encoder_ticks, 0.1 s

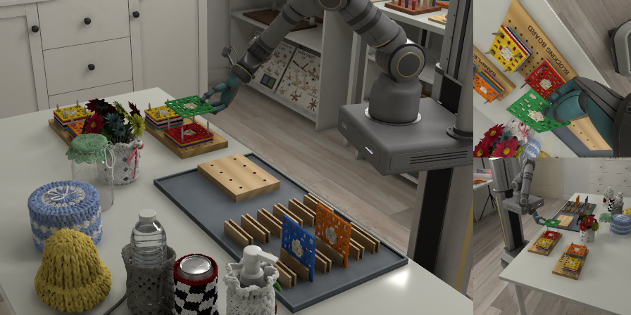R joints 2 40 -40 111 99 56 54, 540 -182 125, 94 32 -10, -9 -3 -100, 2, tips 13 31 104, 18 45 105, 3 47 105. Torso joints 485. Base. Camera 910 1499 828, -24 -86 -45, -97 26 1
2071,2505,1597,3306,3179,2682,2666,2,13,31,104,18,45,105,3,47,105,485,0,0,2048

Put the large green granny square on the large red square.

2130,2588,1624,3255,3236,2715,2623,0,14,38,102,18,40,103,3,47,104,485,0,0,2048
